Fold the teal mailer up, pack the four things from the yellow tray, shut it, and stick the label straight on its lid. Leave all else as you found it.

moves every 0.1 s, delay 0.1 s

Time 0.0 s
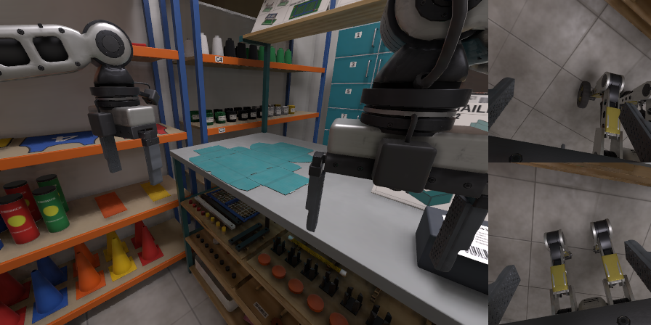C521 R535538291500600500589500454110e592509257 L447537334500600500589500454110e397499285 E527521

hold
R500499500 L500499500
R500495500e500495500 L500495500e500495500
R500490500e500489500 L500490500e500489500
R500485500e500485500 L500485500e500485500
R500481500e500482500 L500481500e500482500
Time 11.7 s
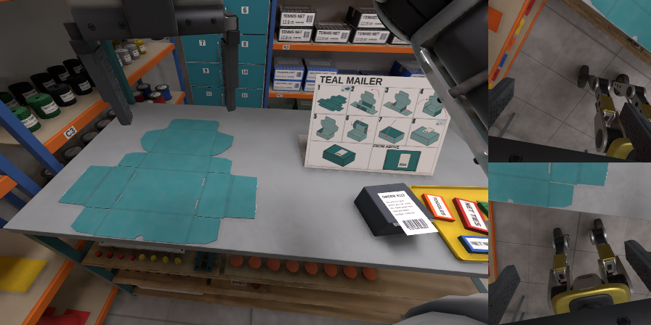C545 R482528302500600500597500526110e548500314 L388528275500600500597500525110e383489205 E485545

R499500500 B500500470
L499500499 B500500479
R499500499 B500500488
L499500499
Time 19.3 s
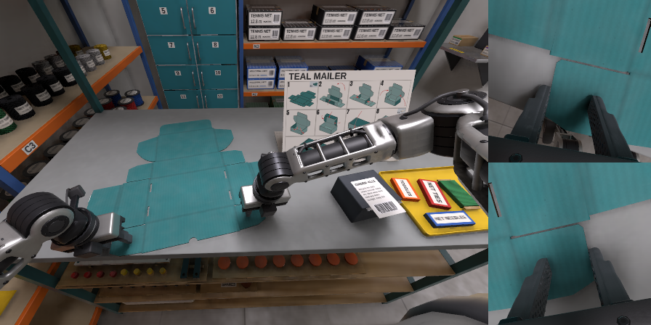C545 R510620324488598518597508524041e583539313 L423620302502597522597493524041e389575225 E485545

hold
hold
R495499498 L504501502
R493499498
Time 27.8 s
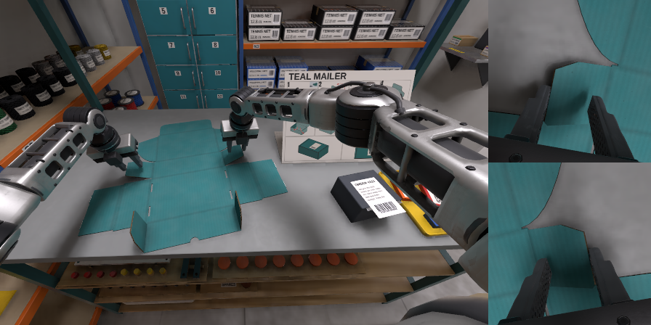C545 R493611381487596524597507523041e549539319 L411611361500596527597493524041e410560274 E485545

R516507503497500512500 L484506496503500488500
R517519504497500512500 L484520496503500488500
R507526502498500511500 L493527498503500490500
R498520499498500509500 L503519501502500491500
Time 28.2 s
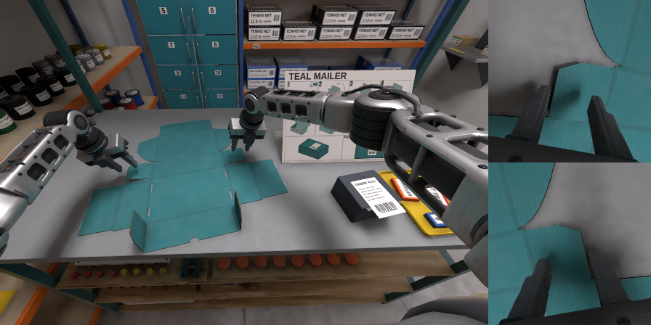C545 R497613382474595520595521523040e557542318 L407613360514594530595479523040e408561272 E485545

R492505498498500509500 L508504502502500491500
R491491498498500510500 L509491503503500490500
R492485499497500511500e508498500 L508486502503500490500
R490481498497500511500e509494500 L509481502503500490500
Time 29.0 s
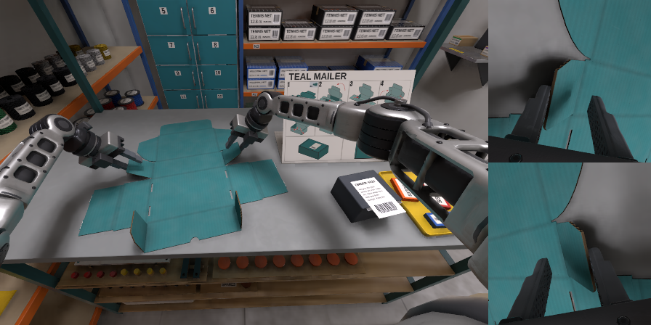C545 R490609380449585514586548520040e562546317 L414609361539585536585452521040e408562271 E485545

R496496499500500501500
hold
hold
R500500500
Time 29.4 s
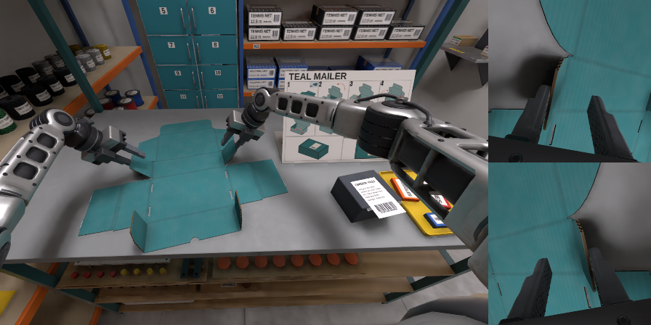C545 R488606379447584514584550520040e562545317 L416606362541584536584450521040e408562272 E485545

R498499499 L502499500
R489494497 L511495503
R478490495 L521491505e502499501
R472492493 L528492507
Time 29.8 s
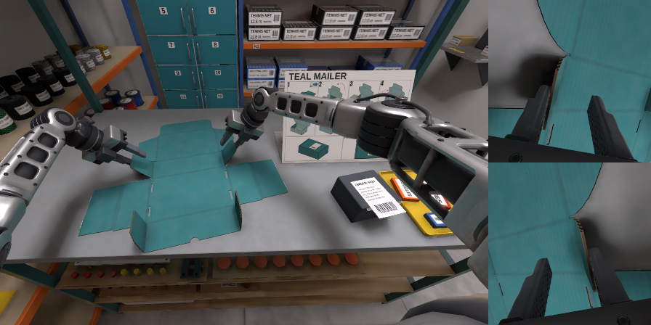C545 R486605379447584514584550520040e561545317 L418605363541584536584450521040e409562272 E485545

R470498493 L530497507
R470505493 L531505507
R471511493 L529511507
R475518493 L525518506
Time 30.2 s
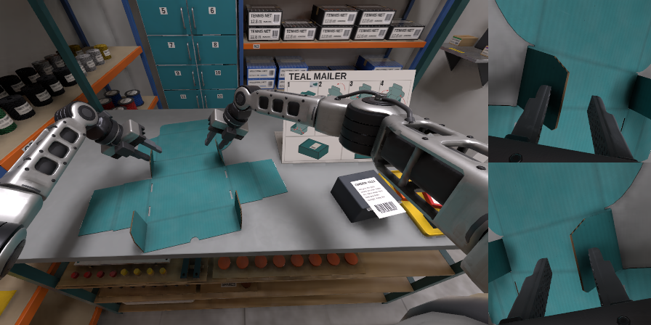C545 R473603376447584514584550520040e552544318 L431603366540584536584450521040e413562274 E485545

R479523495 L520523505
R486525497 L514526503
R491524498 L509524502
R496517499 L504517501
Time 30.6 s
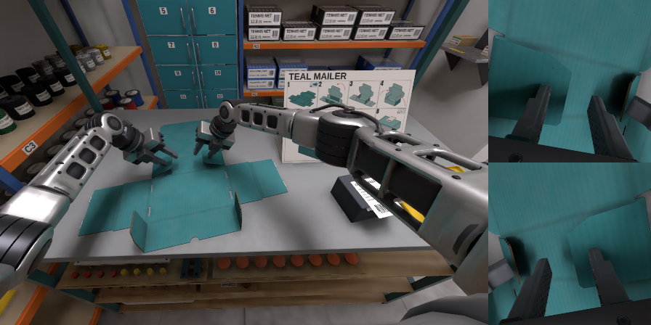C545 R464613374447584514584550520040e542549316 L440612368541584536584450521040e419565276 E485545

R498509499 L502510500
R498509499 L502509500
R499506499 L502507500
R501492500e508492504 L499493500
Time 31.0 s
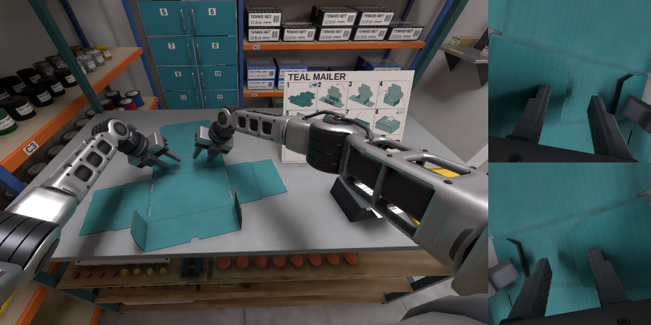C545 R463615375447584515584550520040e539551315 L440615369540584537585451521040e420565277 E485545

R506476501e517483509 L494476498
R518461505500500497500 L482461496500500503500
R527457505501500493500 L474457493499501507500
R524464505502500491500 L477464495498500508500
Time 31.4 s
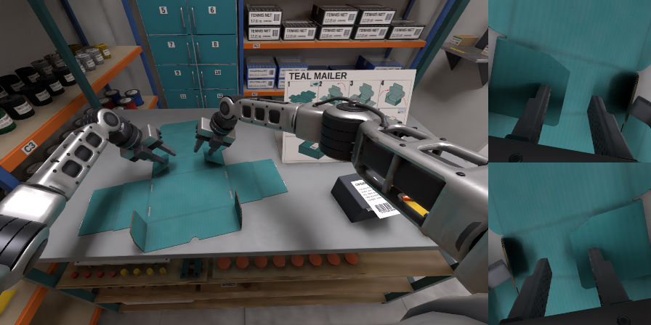C545 R467606375449585515585548520040e546544318 L437606367538585536585452521040e416563275 E485545

R515474501502498491500 L485474494498500509500
R508484483503488493500 L493487483500499510500
R505491465504477494500e521489501 L497496470503498510500
R505494454504470494500e522491500 L499501461505498511500
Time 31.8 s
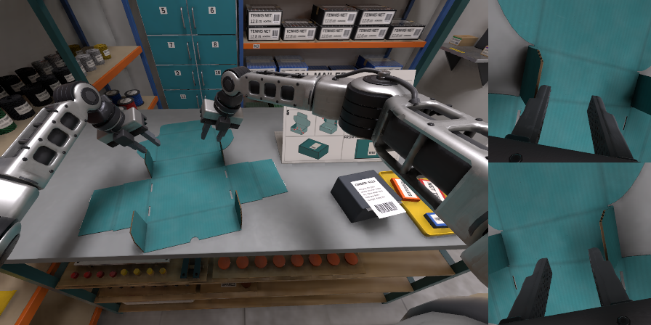C545 R474594373459590515589536528040e552535319 L430594363526590535591465522040e410560273 E485545

R504493448504466494500e521491499 L500501456506498512500
R502495446506464495500e517494499 L502502454507498513500
R498496446507462496500e511496499 L503503454509498513500
R490499449509460500500e503499500 L503503456511498513500
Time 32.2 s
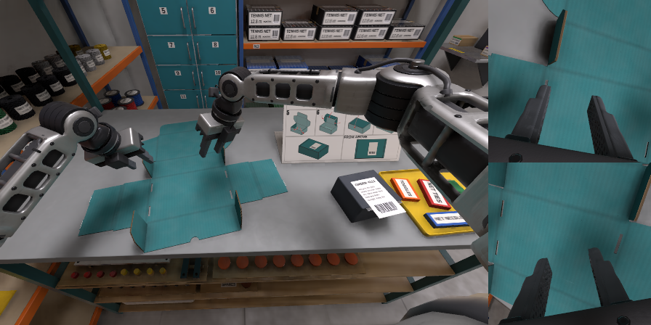C545 R476592351462593503567525570040e561532319 L430595344508589544595480523040e400569257 E485545

R479504452512457505500 L504505456512499512500
R471507455514455508500 L505505456513499512500e485506459
R467508456514453510500 L507505456514499512500
R473507467511463509500 L506503466511499509500
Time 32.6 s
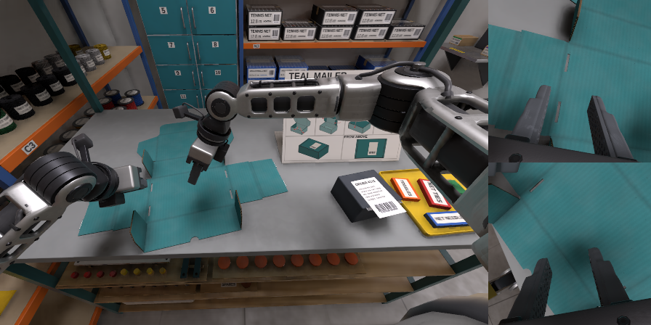C545 R468592330459591494510511599040e561534319 L431596325490580560597495523040e392574240 E485545

R487504484505483505500 L503502484
L500501497501500501500
R501500501500500500500
hold
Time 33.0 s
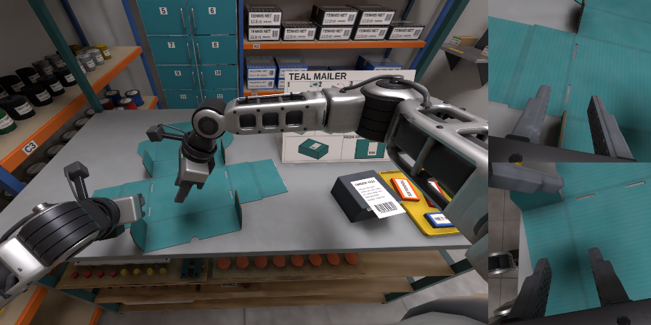C545 R461594321454588489477500597040e557537319 L433597316484572568597500524040e390575231 E485545

L502505496503500501500
R501499501500500500500 L505515488509499502500
R501499501 L506521481513499503500
L506522480514500503500
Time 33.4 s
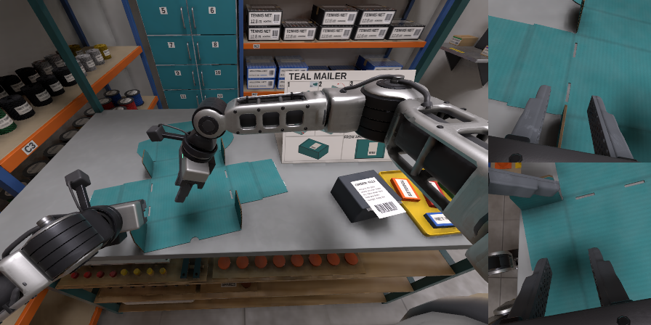C545 R461594321454588489477500597040e557537319 L434600314482567572597500524040e391576227 E485545

L506522482513500503500
L505522484511500503500
L504516488508500502500
L502507494
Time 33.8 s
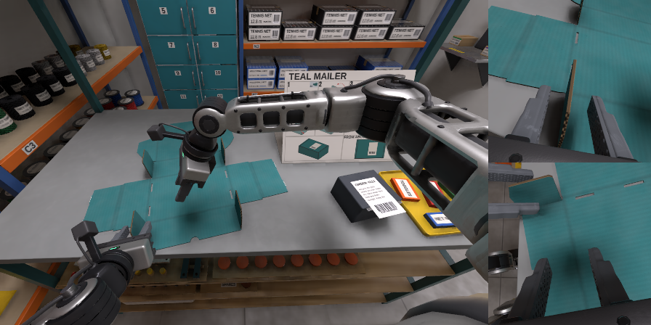C545 R461594322454588489477500597040e557537319 L436609306479552583597500524040e393579213 E485545

L500502499
hold
hold
hold
L500500500500500501460
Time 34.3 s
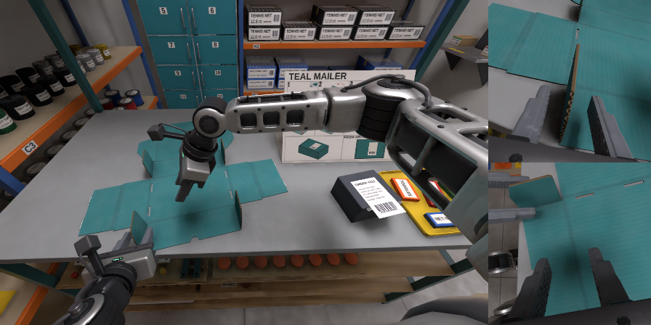C545 R461594322454588489477500597040e557537319 L437611304479549585597500524040e393580211 E485545

hold
hold
hold
L500499501499500499500
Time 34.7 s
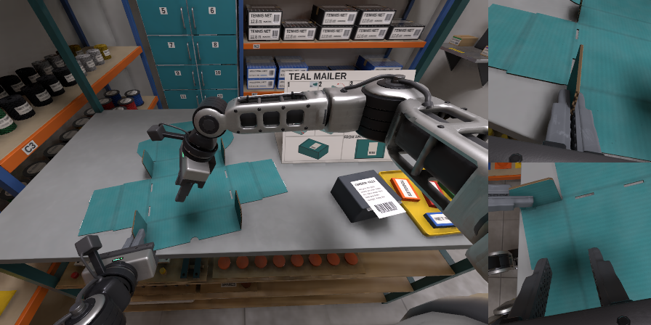C545 R461594322454588489477500597040e557537319 L437611304479549585597500524002e394580211 E485545

L499497504492500497500e495496513
L498494507483500496500
L497493510476500495500
L497493512472500493500e503500540
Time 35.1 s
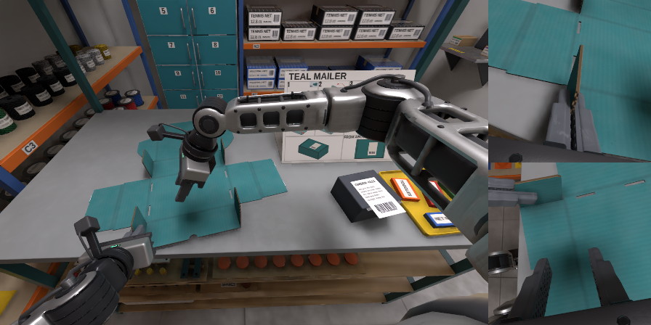C545 R461594322454588489477500597040e557537319 L436609306481563575597500524002e392578216 E485545

L497494514468499492500
L496496516463499491500
L496498517461500490500
L496501517461500490500e517484560
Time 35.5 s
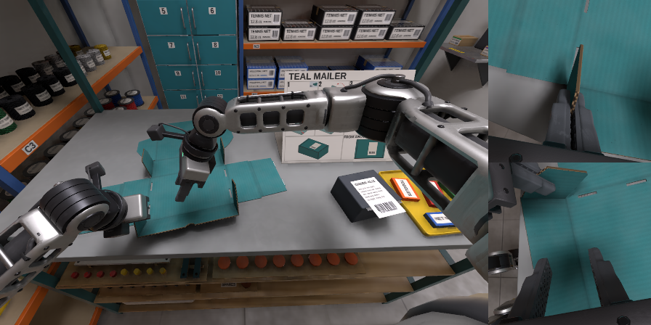C545 R461594322454588489477500597040e557537319 L434606313491593536597500524002e395578237 E485545

L497504516464500491500e514474556
L498506514468500492500e512469548
L498508513471500493500e516470543
L497509511475500494500e520473538
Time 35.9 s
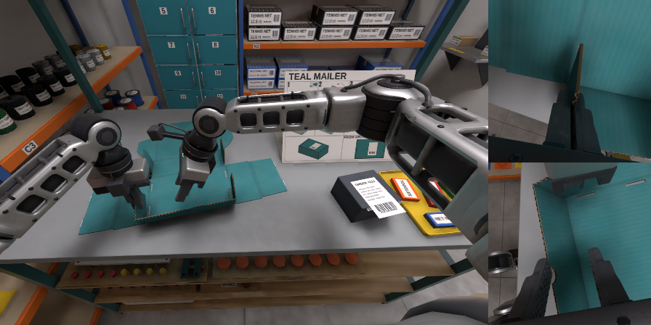C545 R461594322454588489477500597040e557537319 L433606320504599485597500524002e401567261 E485545

L497510510478499495500e525476534
R496509499 L497509507482499496500e526479529
R490522498 L498508505487500497500e525484523
R486529497 L498506503493500499500e516490513
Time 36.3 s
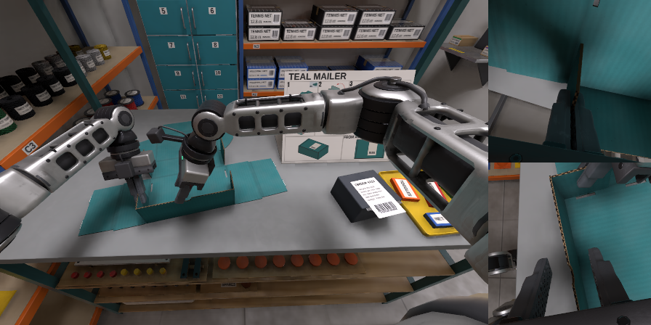C545 R460597321454588489477500597040e557538319 L432608324511589455597500524002e411556277 E485545

R485530496 L499505501
R489521497
R496509499
hold
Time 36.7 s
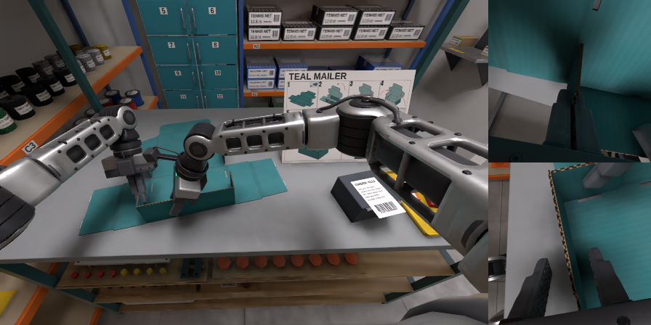C545 R455607320454588489476500597040e550544318 L432609325512586451597500524002e416553281 E485545

hold
R499499500500500500460 L499504500500499500540
L499504500500499500540
R500500501 L499503500500500501540
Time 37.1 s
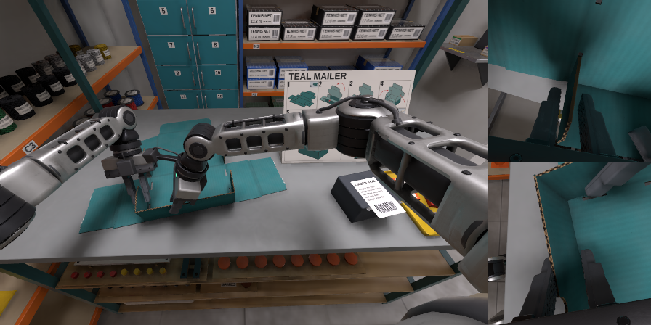C545 R455607320454588489476500597012e550544318 L432609325513586451597500524035e416553280 E485545

L499501500501500501523
hold
L500501500500500500500
hold
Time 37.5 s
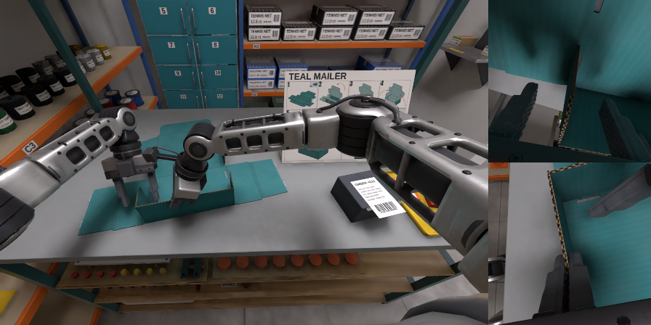C545 R455607320454588489476499597003e550544318 L432609325512587452597500524065e416553280 E485545

R500503500 L499492503506500502500
R500504500 L497481506515500504500e468492486
R500505501 L497474506519500504500e462489480
R500506501 L496474508520504504500
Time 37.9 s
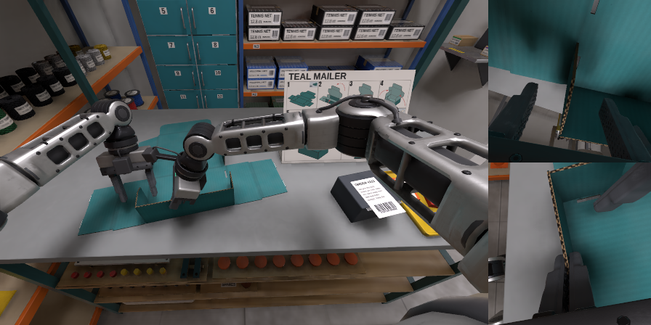C545 R454607320454588489476500597003e550544318 L431604326508593465597501524065e409552277 E485545

L493477516520515504500
L491483524519527504500
L489492531515538504500
L487499534511545505500
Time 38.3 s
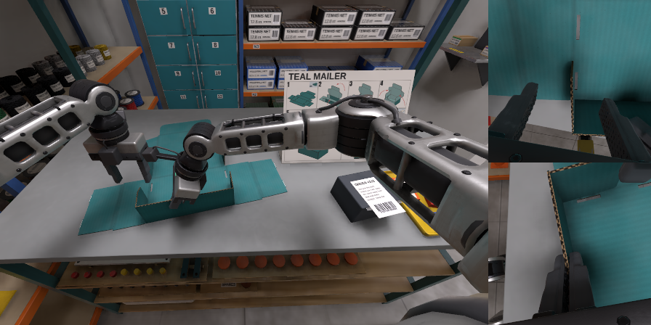C545 R454607320454588489476500597003e550544318 L428595334497600493600503495065e400547273 E485545

L487502535510548505500
L488502536510548505500
L489501536510548505500
L490501535510548505500
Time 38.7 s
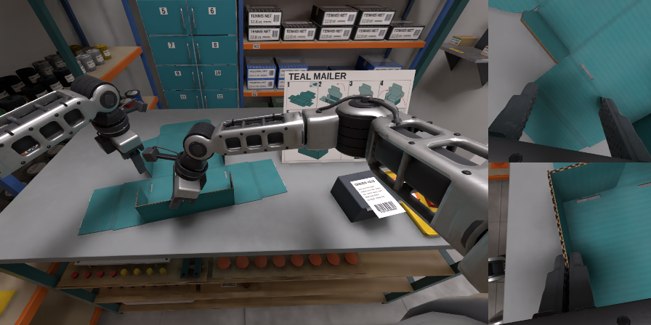C545 R454607320454588489476500597003e550544318 L423595349492599513572515432065e401544275 E485545

L490502535511548505500
L491502535511547505500
L492502533510545505500
L493501529509539504500
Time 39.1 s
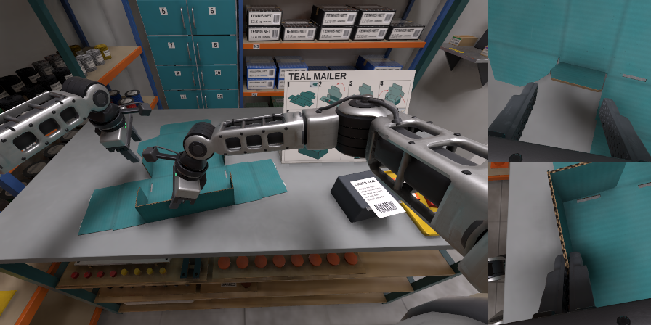C545 R454607320454588489476500597003e550544318 L419596364501595531509531405065e403544276 E485545

L495501517506523502500
L498501506
hold
L500501501500500500500
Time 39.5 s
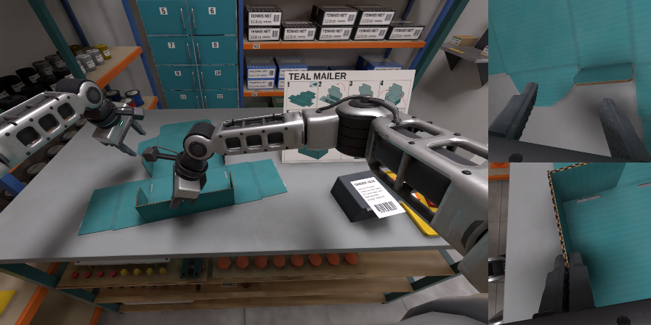C545 R454607320454588489476500597003e550544318 L417596370508593537481538409065e406544278 E485545

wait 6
L499513501
L499524501
L499529500
L498527501
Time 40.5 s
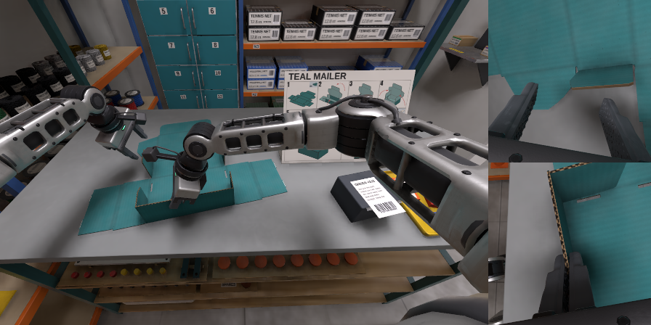C545 R454607320454588489476500597003e550544318 L417601370508593537481537409065e407546278 E485545

L498527500500501500500
L499525499
L501515493
L504501486e481501488
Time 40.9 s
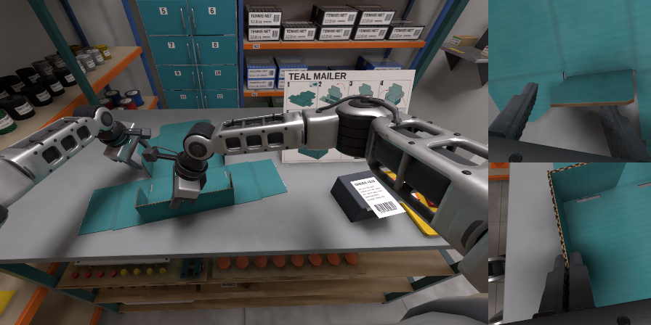C545 R454607320454588489476500597003e550544318 L417612370508593536480537409065e410551278 E485545

L504491482498500500500
L504485482495500501500
L505484479491499502500
L506483476487497502500
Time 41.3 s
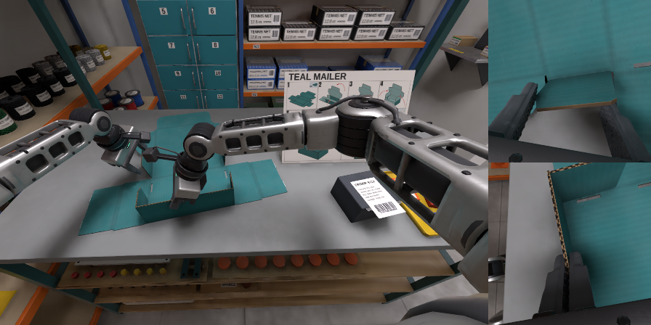C545 R454607320454588489476500597003e550545318 L418610364508593536480536409066e403550274 E485545

L508484472484493502500
L510486469483488502500
L512489471483482501500
L513494472484478500500
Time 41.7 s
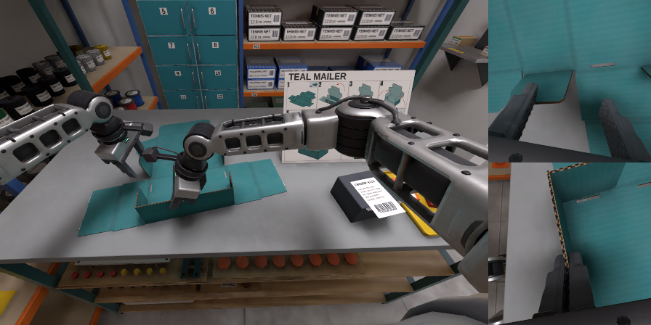C545 R454607320454588489476500597003e550545318 L422602352501599515489515402065e401546274 E485545

L513498474488478499500
L511502477493481499500
L507506480498489499500e488503489
L504508484501496500500
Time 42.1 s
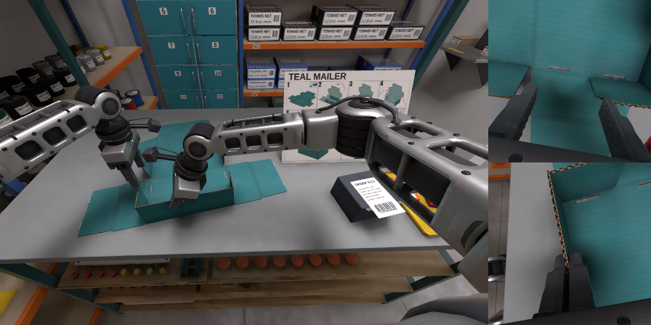C545 R454607320454588489476500597003e550545318 L427601340500600498520498402065e401546274 E485545

L503509491502500500500
L504511497
L509514499
L514515500498500500500
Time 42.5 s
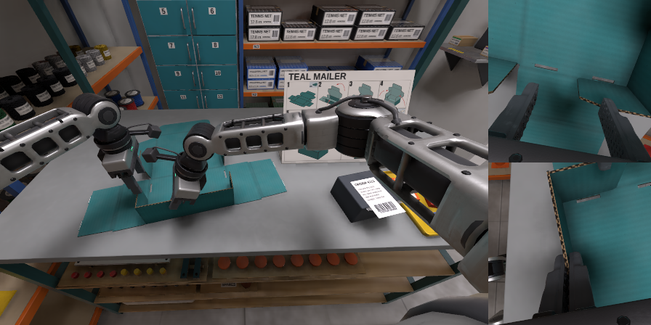C545 R454607320454588489476500597003e550545318 L429602337500600501524501403064e398547271 E485545

L511515499
hold
hold
hold
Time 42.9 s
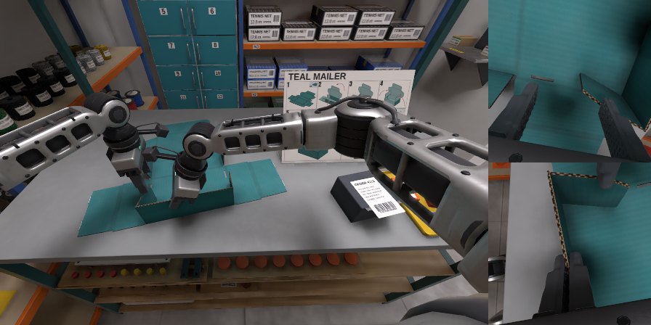C545 R454607321454588488476500597003e549545318 L432602337500600499524499403064e400547273 E485545

L499498498502500501500
L496485501504499501500
L491480515507498502500
L487485530508498503500
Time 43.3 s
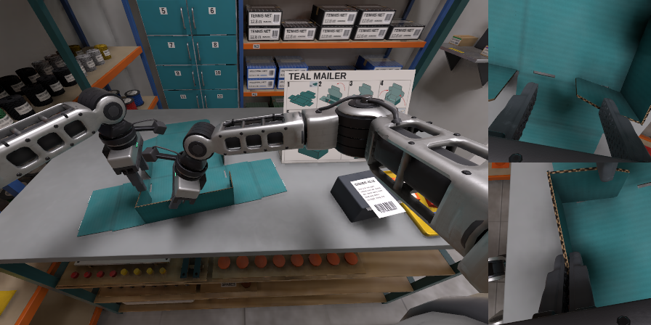C545 R454607320454588489476500597003e550544318 L431598338499600503525503403065e399546272 E485545

L485493541509497503500
L482497545510497502500
L481499547510497503500
L482499544510497503500
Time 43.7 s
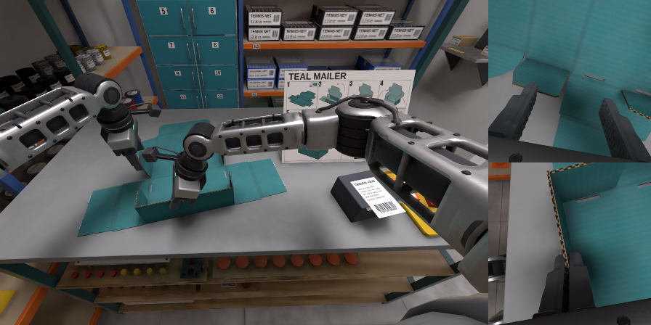C545 R454607320454588489476500597003e550544318 L425595355495599516529517406065e404543277 E485545

L489500527
L495500510
L499500502501500501500
hold
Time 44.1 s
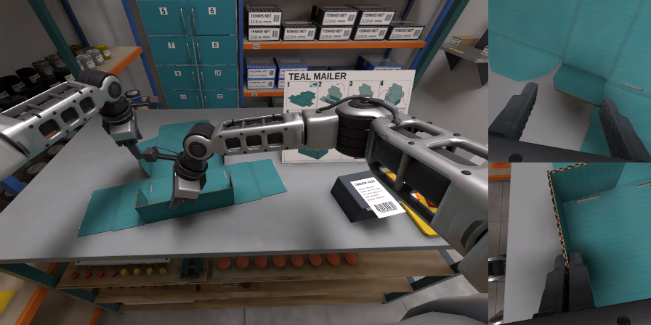C545 R454607320454588489476500597003e550545318 L421595364493597522530523408065e411542282 E485545

hold
L499505502500500500535
L499510503
L500517503
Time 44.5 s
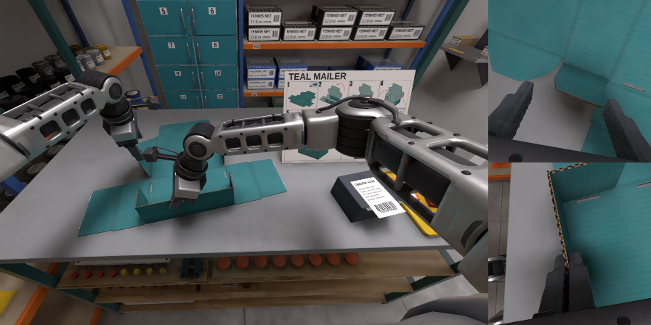C545 R454607320454588489476500597003e550545318 L421596365492597523530524408089e411542281 E485545

L500523502
L500527501
L500527500
L500527500
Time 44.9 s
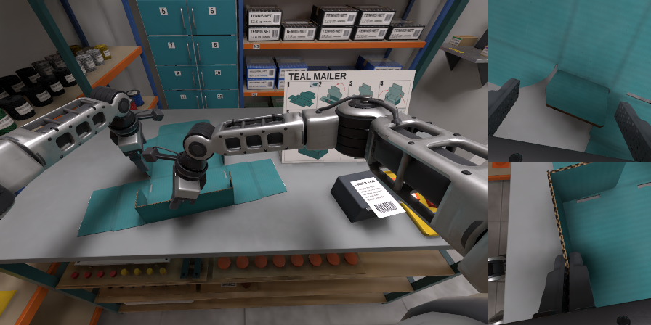C545 R454607320454588489476500597003e550545318 L421606365492597523530524408100e413546282 E485545

L500524499
L502514492e491504494
L504501485
L504491482499500499500
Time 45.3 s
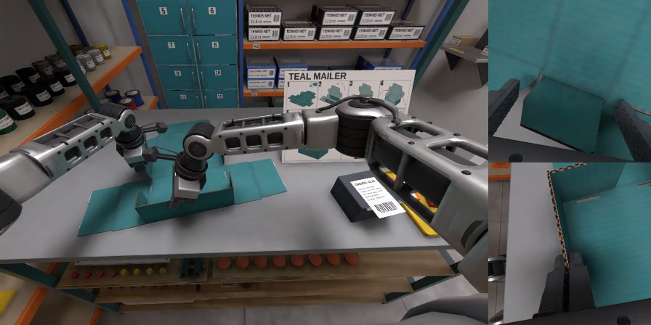C545 R454607320454588488476500597003e550544318 L421613363492597523530524408100e413549281 E485545

L504485483497500499500
L505483480492500497500
L506481476487500496500
R500506503 L507482472485501495500
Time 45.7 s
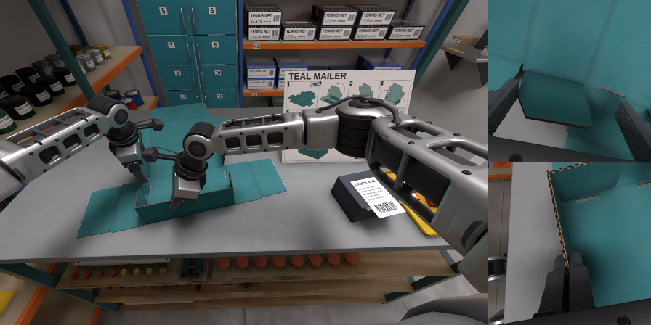C545 R454607320454588488475500597003e550544318 L423606355494598517531518406101e406548277 E485545

L507485469484501495500
L506491468486502496500
L506498469489503497500
L506504470493503498500
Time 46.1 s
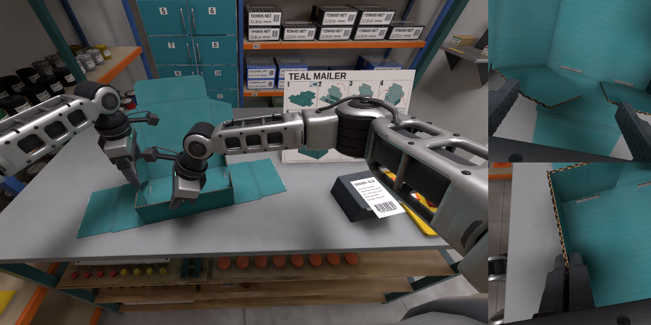C545 R454607320454588488475500597003e550545318 L426599343500600500529500404101e403545276 E485545

L505509474496504498500
L504513485500503499500
L503514496502501500500
L501513500
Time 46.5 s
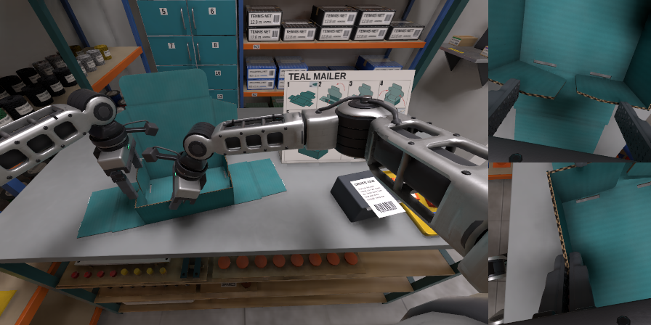C545 R454607320454588488475500597003e550545318 L428600335500600501525500403100e397547271 E485545

L500512500498500500500
hold
hold
hold
